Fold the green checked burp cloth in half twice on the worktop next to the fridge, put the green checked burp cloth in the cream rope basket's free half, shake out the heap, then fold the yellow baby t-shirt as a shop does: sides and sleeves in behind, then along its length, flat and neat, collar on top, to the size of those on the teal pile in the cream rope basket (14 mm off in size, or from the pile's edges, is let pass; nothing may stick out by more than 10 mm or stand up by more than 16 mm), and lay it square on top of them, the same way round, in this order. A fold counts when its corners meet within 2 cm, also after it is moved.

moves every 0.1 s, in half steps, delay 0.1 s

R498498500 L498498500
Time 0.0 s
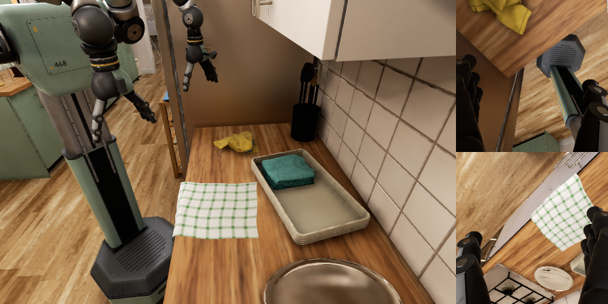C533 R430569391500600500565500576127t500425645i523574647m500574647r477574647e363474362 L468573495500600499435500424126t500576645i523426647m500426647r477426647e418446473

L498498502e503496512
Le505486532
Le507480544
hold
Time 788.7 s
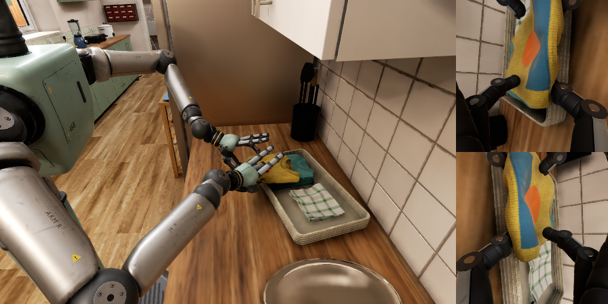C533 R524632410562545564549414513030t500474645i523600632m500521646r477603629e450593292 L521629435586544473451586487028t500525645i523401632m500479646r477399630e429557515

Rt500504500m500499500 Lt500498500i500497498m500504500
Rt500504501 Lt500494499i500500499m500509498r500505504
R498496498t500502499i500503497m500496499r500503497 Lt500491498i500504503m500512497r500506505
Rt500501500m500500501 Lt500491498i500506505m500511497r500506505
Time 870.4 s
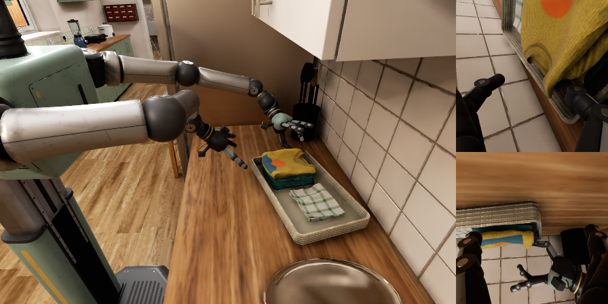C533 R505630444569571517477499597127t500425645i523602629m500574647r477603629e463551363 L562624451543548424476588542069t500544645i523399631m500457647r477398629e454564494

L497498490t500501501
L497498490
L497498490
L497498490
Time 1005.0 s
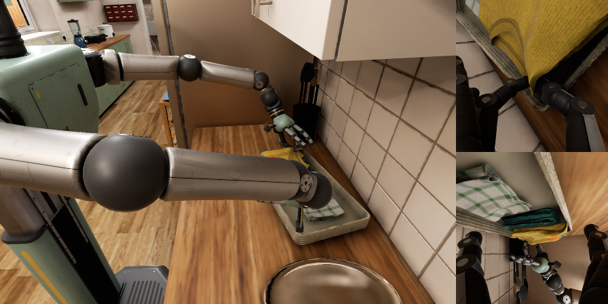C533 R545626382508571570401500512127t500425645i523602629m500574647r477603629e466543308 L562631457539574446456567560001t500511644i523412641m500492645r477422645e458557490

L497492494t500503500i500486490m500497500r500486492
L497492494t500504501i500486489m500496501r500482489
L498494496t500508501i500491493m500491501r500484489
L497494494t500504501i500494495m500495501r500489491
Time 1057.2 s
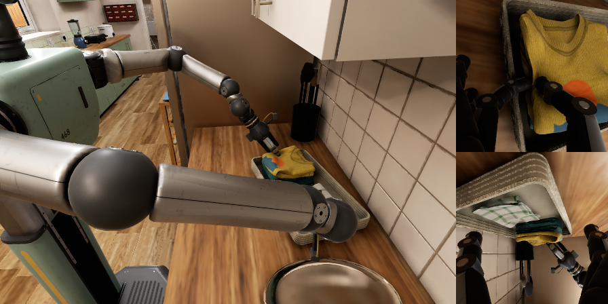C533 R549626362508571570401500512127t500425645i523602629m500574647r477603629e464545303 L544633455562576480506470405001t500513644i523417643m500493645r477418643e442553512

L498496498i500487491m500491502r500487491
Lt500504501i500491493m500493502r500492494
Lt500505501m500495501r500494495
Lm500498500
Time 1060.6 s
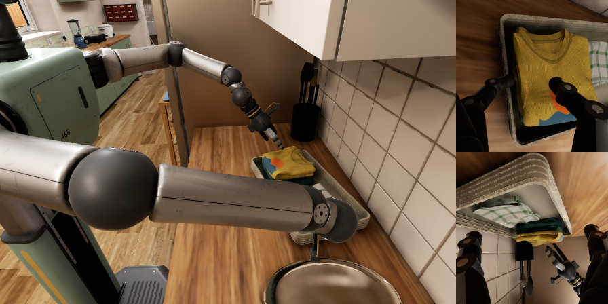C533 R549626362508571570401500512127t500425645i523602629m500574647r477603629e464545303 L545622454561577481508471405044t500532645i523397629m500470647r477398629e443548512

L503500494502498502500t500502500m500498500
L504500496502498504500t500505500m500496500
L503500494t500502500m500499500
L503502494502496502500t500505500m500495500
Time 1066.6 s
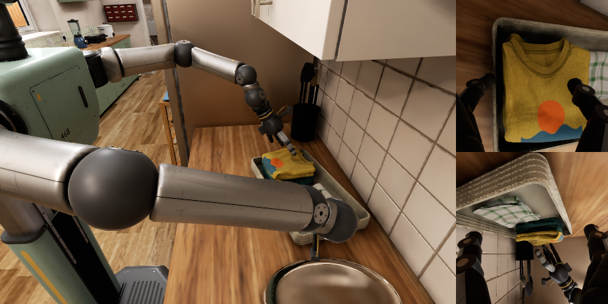C533 R549626362508571570401500512127t500425645i523602629m500574647r477603629e464544303 L553623449554584490519477405092t500556645i523397629m500446647r477398629e454545498

L506486499504500500500
L504488498504500500500t500499500
L504488500504500502500
L504488500504500502500
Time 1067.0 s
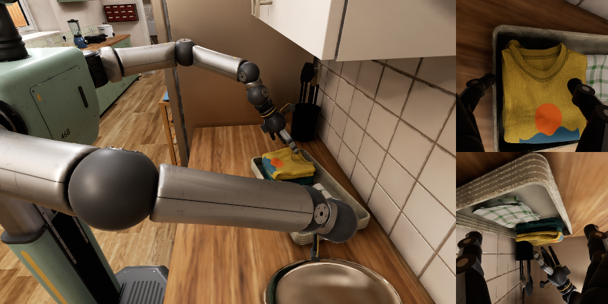C533 R549627362508571570401500512127t500425645i523602629m500574647r477603629e464544303 L555621449553584493519480404092t500556645i523397629m500446647r477398629e456544495

L502490500
hold
hold
hold
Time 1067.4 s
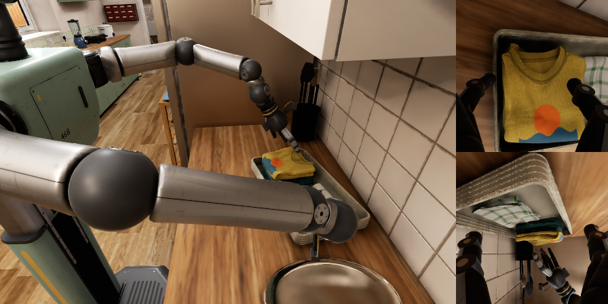C533 R549626362508571570401500512127t500425645i523602629m500574647r477603629e464544303 L555619449553585494519482404091t500555645i523397629m500446647r477398629e457543494

L500500498502500500500t500502500m500499500
L503502494504500502500
L505502491506498501500m500498500
L505500491506498501500
L505502491506500501500
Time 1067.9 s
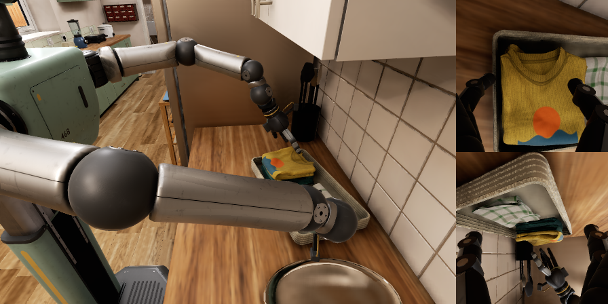C533 R549626362508571570401500512127t500425645i523602629m500574647r477603629e464544303 L556620448552585497520484403093t500557645i523397629m500445647r477398629e458542491

L505502493506500501500
L503502494508498501500
L503502494508498501500
L505502491506500501500t500501500
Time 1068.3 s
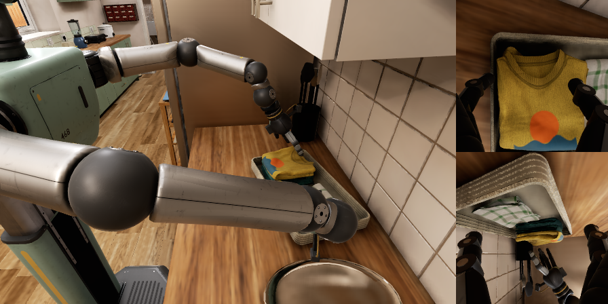C533 R549626362508571570401500512127t500425645i523602629m500574647r477603629e464544303 L558621446551586502521489403095t500557645i523397629m500444647r477398629e461542486

L507502491506500501500
L505504493506498501500
L505504493506498501500t500501500m500499500
L505502493506498501500
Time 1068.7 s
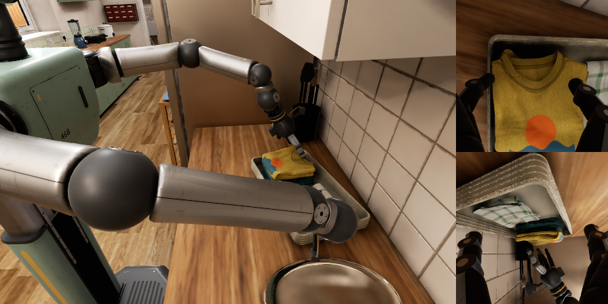C533 R549626362508571570401500512127t500425645i523602629m500574647r477603629e464544303 L560622445550586506522494403095t500557645i523397629m500444647r477398629e463542480

L505502491506500501500t500502500m500498500
L503502492506500501500
L503502494508498501500
L503502494
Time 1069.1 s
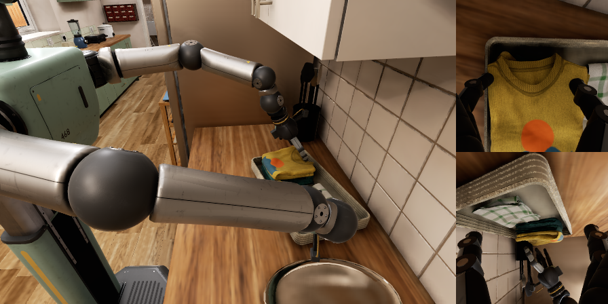C533 R549626362508571570401500512127t500425645i523602629m500574647r477603629e464544303 L562623443549587510522499403098t500559646i523397629m500443647r477398629e465543474

L502504496504500500500
L500506500
L498508502502500500500
L498508502
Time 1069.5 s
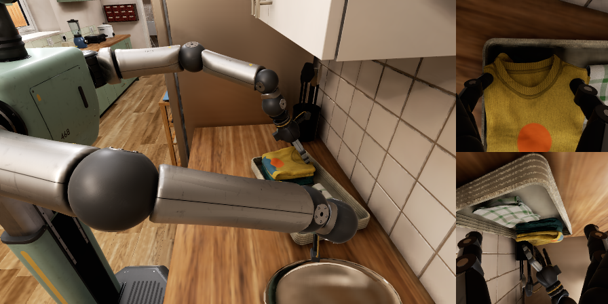C533 R549626362508571570401500512127t500425645i523602629m500574647r477603629e464544303 L563624442548587513523502403099t500559646i523397629m500443647r477398629e466543470

L498508500
L498508500
L496506500
L496504500
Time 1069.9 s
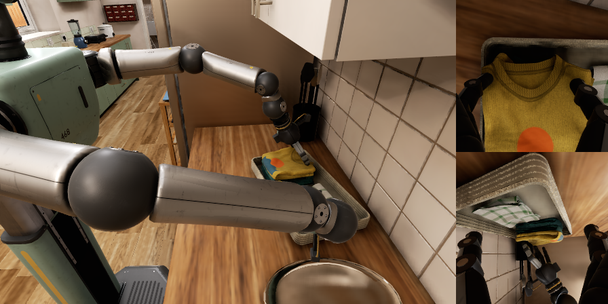C533 R549626362508571570401500512127t500425645i523602629m500574647r477603629e464544303 L563626442548586514523503403099t500559646i523397629m500443647r477398629e467544469

L496504500
L496506500
L496506500
L496504500498500500500
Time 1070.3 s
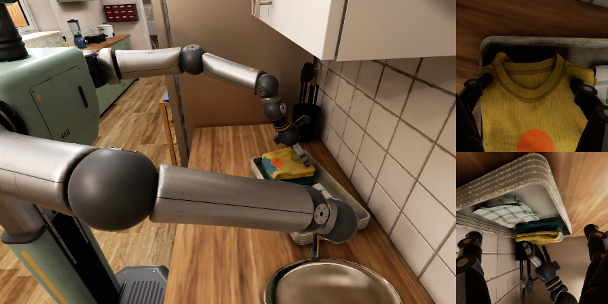C533 R549626362508571570401500512127t500425645i523602629m500574647r477603629e464544303 L563628442548586514523503403099t500559646i523397629m500443647r477398629e467545469

L498502500
L498502500
hold
hold
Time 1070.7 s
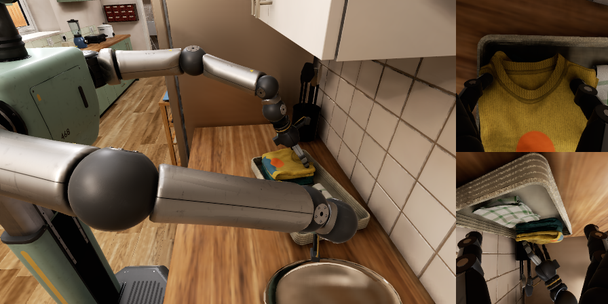C533 R549626362508571570401500512127t500425645i523602629m500574647r477603629e464544303 L563629442548587513523502403099t500559646i523397629m500443647r477398629e467546469

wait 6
L496500500
hold
L496500500498500498500
L496500500
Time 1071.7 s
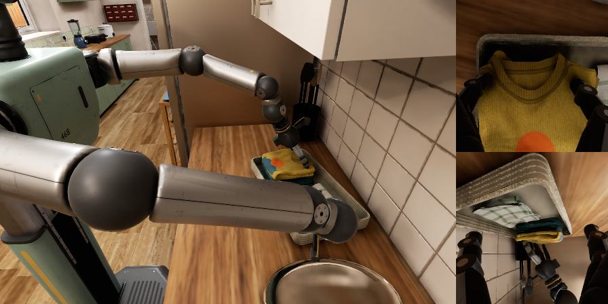C533 R549626362508571570401500512127t500425645i523602629m500574647r477603629e464544303 L563630442548587513523502403099t500559646i523397629m500443647r477398629e467546469

hold
L496500500500502500500
L498498500
L498498500500502500500
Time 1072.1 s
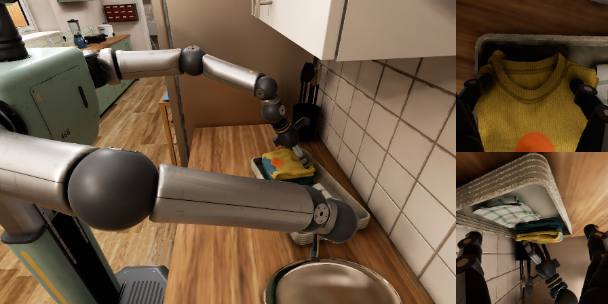C533 R549626362508571570401500512127t500425645i523602629m500574647r477603629e464544303 L563630442549586512522501402099t500559646i523397629m500443647r477398629e466546470

L498498498500502500500
L498498498500504500500
hold
L498498500500502500500
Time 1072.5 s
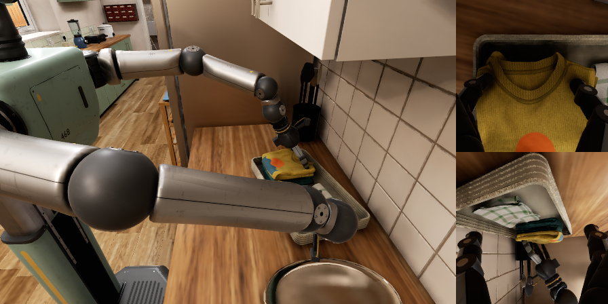C533 R549626362508571570401500512127t500425645i523602629m500574647r477603629e464544303 L563630442549587511520501402099t500559646i523397629m500443647r477398629e466546470

L498498500500502500500
L498498498
L498498498500502500500
L498498498500504500500
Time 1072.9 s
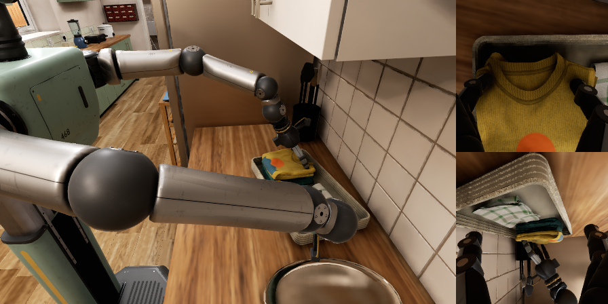C533 R549626362508571570401500512127t500425645i523602629m500574647r477603629e464544303 L564630442549587511519501402099t500559646i523397629m500443647r477398629e466546470

hold
L498498500500502498500
hold
hold
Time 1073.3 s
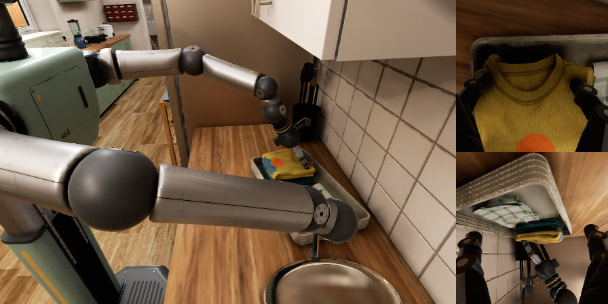C533 R549626362508571570401500512127t500425645i523602629m500574647r477603629e464544303 L564630441550586510517501401099t500559646i523397629m500443647r477398629e466546471

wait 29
L496500500
L496502500
hold
L498500502
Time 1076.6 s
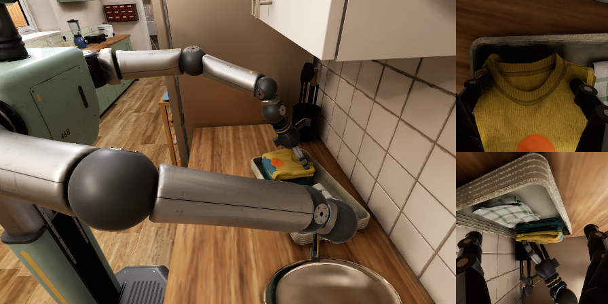C533 R549626362508571570401500512127t500425645i523602629m500574647r477603629e464544303 L564630441550586510517501401099t500559646i523397629m500443647r477398629e466547471

L498502500500502502500
L496502500
L496502500500500500500t500500499
hold
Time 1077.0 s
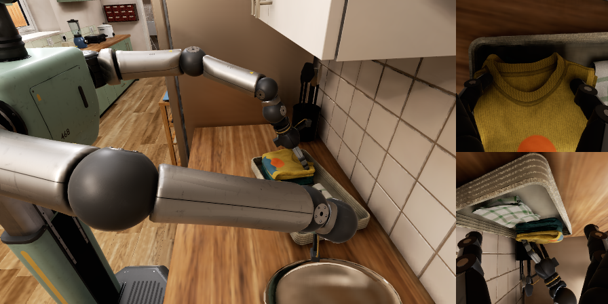C533 R549626362508571570401500512127t500425645i523602629m500574647r477603629e464544303 L564631441549587509516502401099t500559646i523397629m500443647r477398629e466547470

L496502500
hold
hold
L496500500
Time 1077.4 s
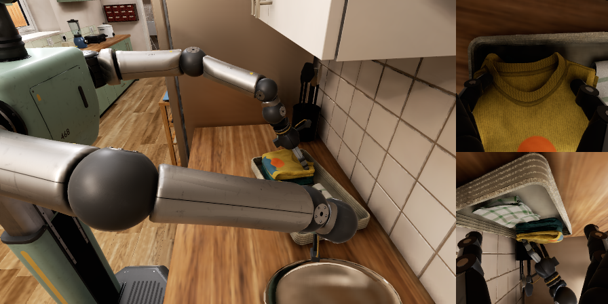C533 R549626362508571570401500512127t500425645i523602629m500574647r477603629e464544303 L564632441549587509516501401099t500559645i523397629m500443647r477398629e466547470

hold
hold
Lm500500499
hold
hold
Lt500499501
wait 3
L498500500
L498500500500502500500
L498500500
L500498500500502500500
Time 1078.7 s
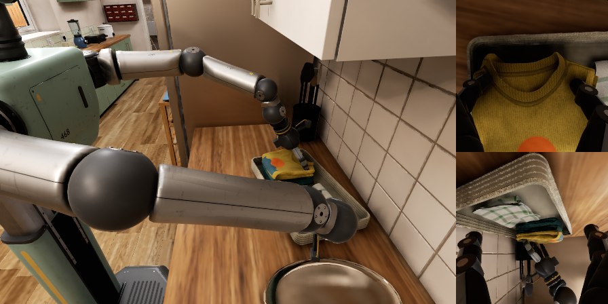C533 R549626362508571570401500512127t500425645i523602629m500574647r477603629e464544303 L564632441549587509516501401099t500559645i523397629m500442646r477398629e466547471

Lm500500501
L500498498500502500500
hold
L498500500502502500500t500500499m500501500
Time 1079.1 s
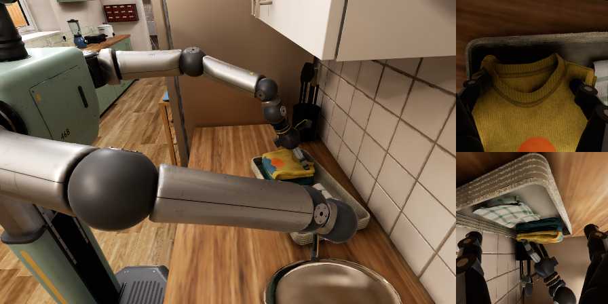C533 R549626362508571570401500512127t500425645i523602629m500574647r477603629e464544303 L565631441549587508514501401099t500558645i523397629m500442647r477398629e466547470

L498500500502504500500
Lt500501499
L500500500
L500500498500502502500
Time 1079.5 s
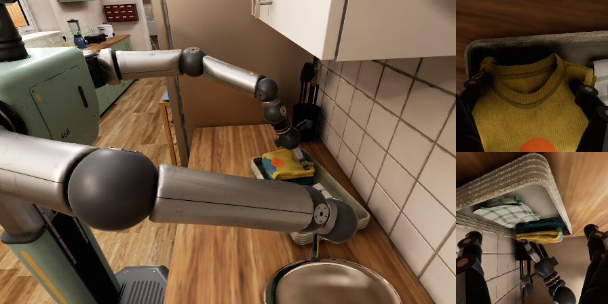C533 R549626362508571570401500512127t500425645i523602629m500574647r477603629e464544303 L565632441550587507513501401098t500558645i523397629m500443647r477398629e466547470

L498498498
L498498498500502500500t500502500
hold
hold
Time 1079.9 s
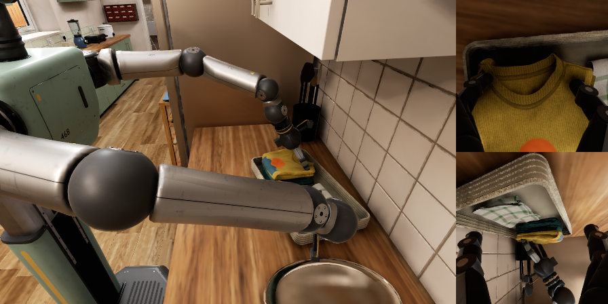C533 R549626362508571570401500512127t500425645i523602629m500574647r477603629e464544303 L565632440549587506511501401098t500558645i523397629m500443647r477398629e466547470

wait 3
L498496500t500503501m500498500
L498490500t500504501
L496484500
L496478500t500502500
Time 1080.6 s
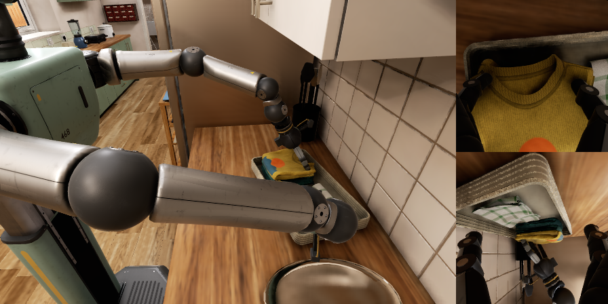C533 R549626362508571570401500512127t500425645i523602629m500574647r477603629e464544303 L565631440549587506511501401102t500561645i523397629m500441647r477398629e466547470

L498474500t500500499
L498470502t500499500
L496474502t500499500
L494478501500498500500t500499500
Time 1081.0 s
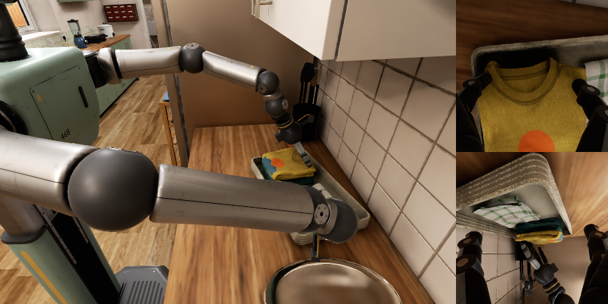C533 R549626362508571570401500512127t500425645i523602629m500574647r477603629e464544303 L565625440549587507511501401103t500562645i523397629m500441647r477398629e466544470

L494482499
L492484499500498500500
L486486500500496500500
L482486498t500499500m500501500
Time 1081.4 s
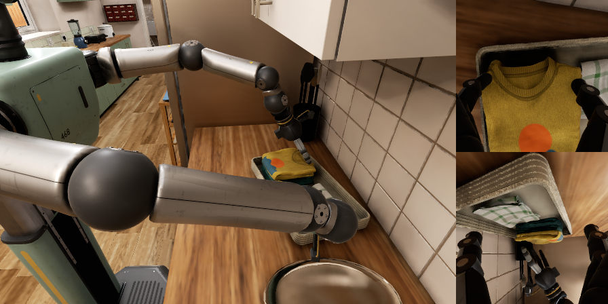C533 R549626362508571570401500512127t500425645i523602629m500574647r477603629e464544303 L564622440549587507513501401102t500561645i523397629m500441647r477398629e466542471

L477486496500496498500
L473488495i500501501m500502500r500501501
L471490495500496500500t500498500i500501500r500499500
L471490495t500499500r500501501
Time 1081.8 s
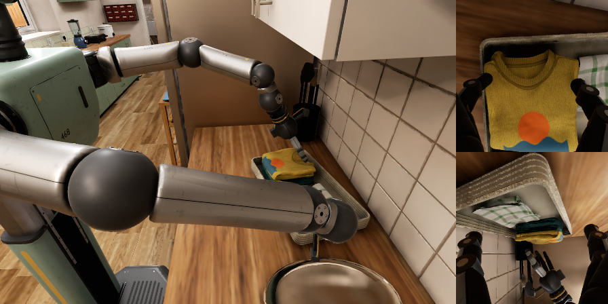C533 R549626362508571570401500512127t500425645i523602629m500574647r477603629e464544303 L560620439549586509515501401100t500560645i523398629m500442647r477398629e465540474

L467490494500498500500r500499500
L463492492498496500500m500502500r500501500
L463494492i500497497r500502501
L465496494500498500500t500499500i500496496r500501500
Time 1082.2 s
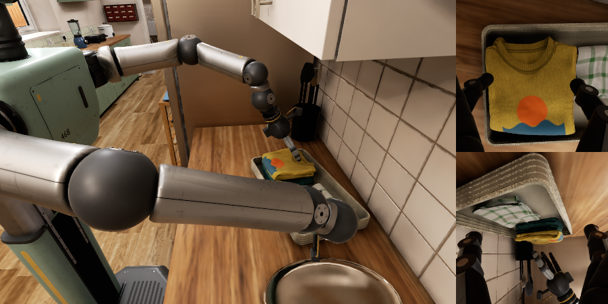C533 R549626362508571570401500512127t500425645i523602629m500574647r477603629e464544303 L553618438549587509518500402098t500559645i523402633m500444647r477399630e464539478

L469496495500498500500i500493494m500499500
L473498495500498500500m500499500r500498498
L481498496i500496496
L488498497
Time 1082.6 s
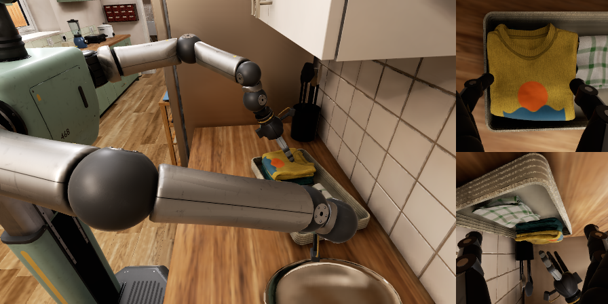C533 R549626362508571570401500512127t500425645i523602629m500574647r477603629e464544303 L547618436549586510519500402097t500559645i523398629m500444647r477403634e462538481

hold
L496498500i500496497
Li500496496
hold
Li500496497
L494498497502500500500i500498498
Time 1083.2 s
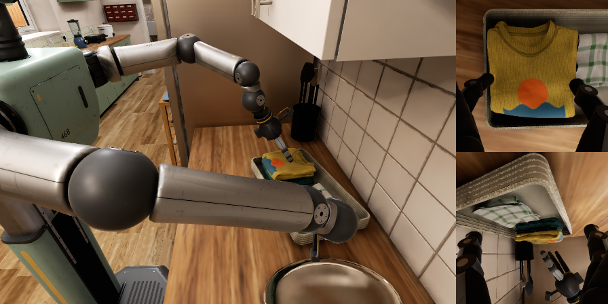C533 R549627362508571570401500512127t500425645i523602629m500574647r477603629e464544303 L546618436549586510519500402097t500559645i523401632m500444647r477404635e462538482

L491498493506500499500i500496497
L491498489508500499500i500499499
L491500489506500499500
L491500491506500499500
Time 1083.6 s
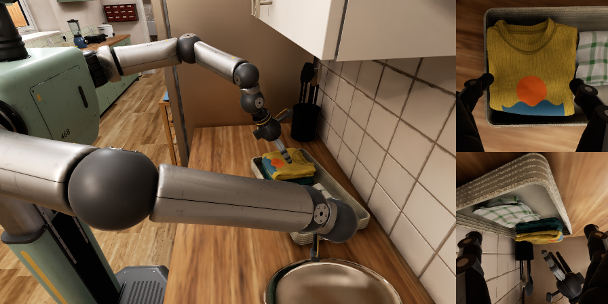C533 R549626362508571570401500512127t500425645i523602629m500574647r477603629e464544303 L545618434550586513519504402097t500559645i523398629m500444647r477404635e463538480

L491500493508500501500i500498498
L491498491508500501500
L491500489506500499500
L491500491506500499500
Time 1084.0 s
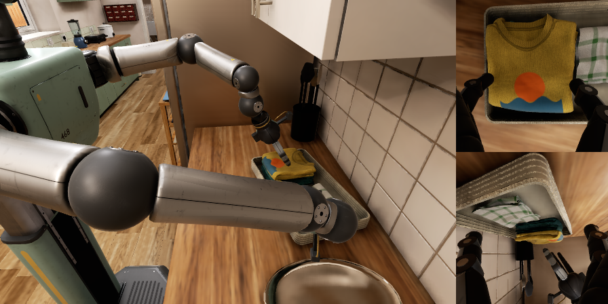C533 R549626362508571570401500512127t500425645i523602629m500574647r477603629e464544303 L544618433549585518519509402097t500559645i523399631m500444647r477404635e464537476

L491500491506500499500
L491498491506500499500
L489500491506500499500e507492473
L491500491506500499500
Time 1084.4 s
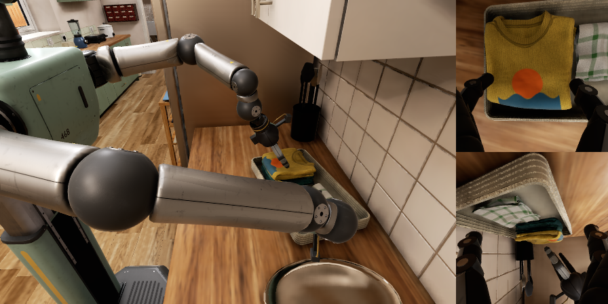C533 R549626362508571570401500512127t500425645i523602629m500574647r477603629e464544303 L542618431550584521519513403097t500559645i523399631m500444647r477404635e465537472

L491500491508500499500
L491498491508500499500e507494469
L491498491506500501500e505492471
L491498491506500501500e505496471
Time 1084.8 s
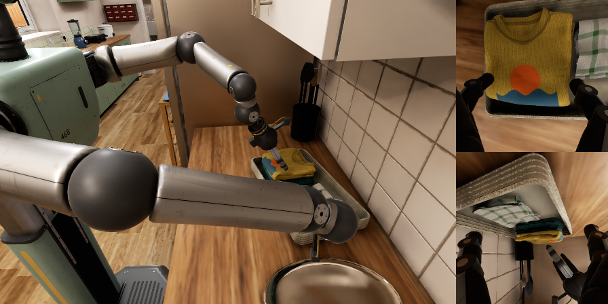C533 R549626362508571570401500512127t500425645i523602629m500574647r477603629e464544303 L541619429550583525519518404097t500559645i523399631m500444647r477404635e466535467

L489502491506500499500e505496471
L491500491506500499500
L491500491506500499500
L491500493506500499500e505500471
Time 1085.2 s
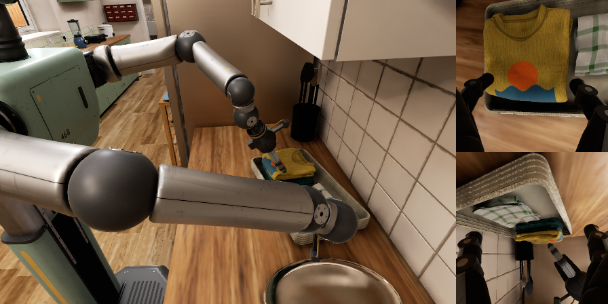C533 R549626362508571570401500512127t500425645i523602629m500574647r477603629e464544303 L540619426550582530519523405097t500559645i523399631m500444647r477404635e467533462

L489500493508500499500e503496470
L491498491508500499500e503496468
L491500489506500499500e503498470
L491500493506500501500e501496472
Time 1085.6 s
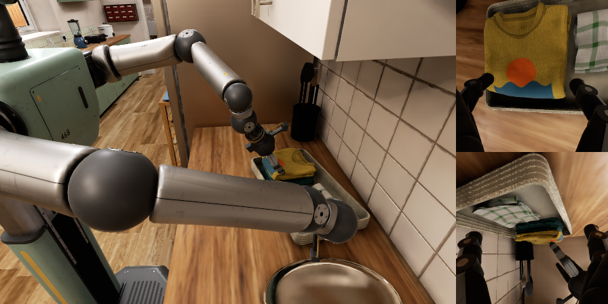C533 R549626362508571570401500512127t500425645i523602629m500574647r477603629e464545303 L538619424550580534519528406097t500559645i523399631m500444647r477404635e467532457

L491500493506500501500
L491502495504500500500
L494506499e500500486
L496510502e500498486
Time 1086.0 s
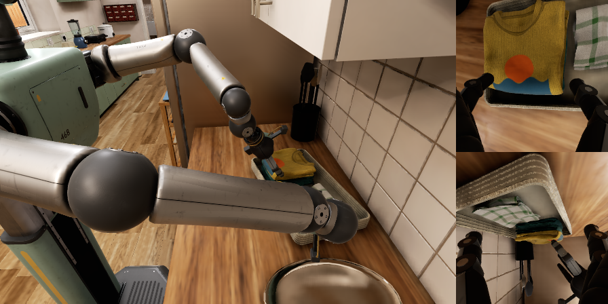C533 R549627362508571570401500512127t500425645i523602629m500574647r477603629e464544303 L537620422550579537519531407097t500559645i523399631m500444647r477404635e468531452

L496508502e501502490
L494510501500500500500e503512492
L494510503
L496510502
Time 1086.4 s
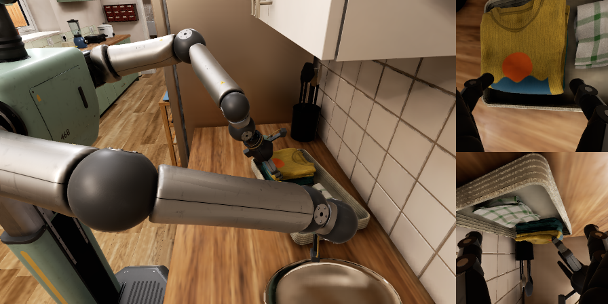C533 R549626362508571570401500512127t500425645i523602629m500574647r477603629e464544303 L536623422550578537519532407097t500559645i523399631m500444647r477404635e468531451

L496510502
L496510502
L496510502
L496510500
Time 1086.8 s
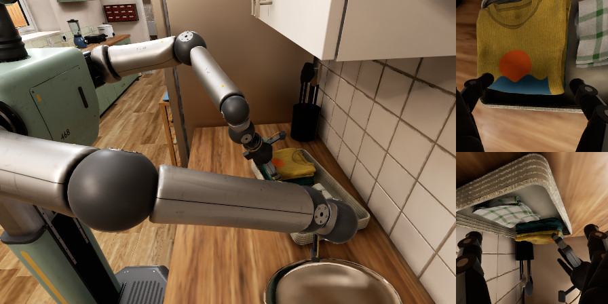C533 R549626362508571570401500512127t500425645i523602629m500574647r477603629e464544303 L536625423550578537519532407097t500559645i523399631m500444647r477404635e468533450

L494510501
L494510503
L496508502
L497504506
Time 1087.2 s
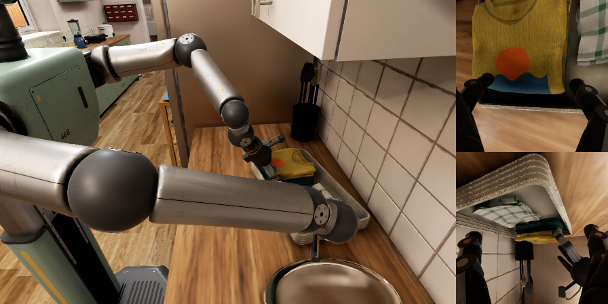C533 R549627362508571570401500512127t500425645i523602629m500574647r477603629e464544303 L536628423550578537519532407097t500559645i523399631m500444647r477404635e468534450

L495502509
L495500511
L495498511
L497498508
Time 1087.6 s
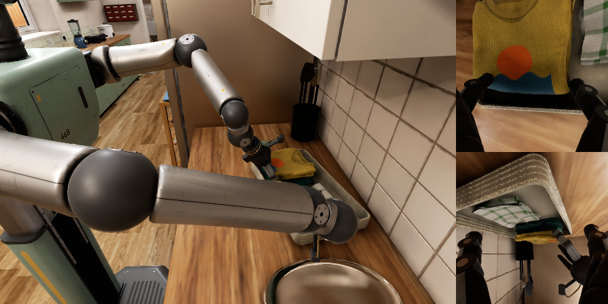C533 R549626362508571570401500512127t500425645i523602629m500574647r477603629e464544303 L536628424550578537519532407097t500559645i523399631m500444647r477404635e468535451

L497498506
L497498506
L497498506
L497498506
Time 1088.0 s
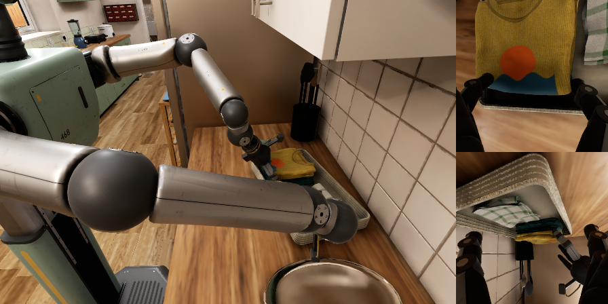C533 R549626362508571570401500512127t500425645i523602629m500574647r477603629e464544303 L535628425550578537519532407097t500559645i523399631m500444647r477404635e468534453

L497498506
L497498506
L497498506
hold
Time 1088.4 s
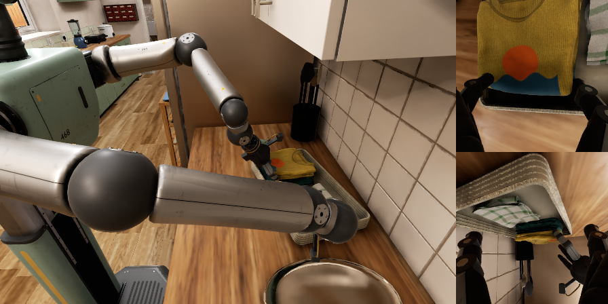C533 R549626362508571570401500512127t500425645i523602629m500574647r477603629e464544303 L535628426550578537519532407097t500559645i523399631m500444647r477404635e468534454

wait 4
L496498502
L496498504
hold
hold
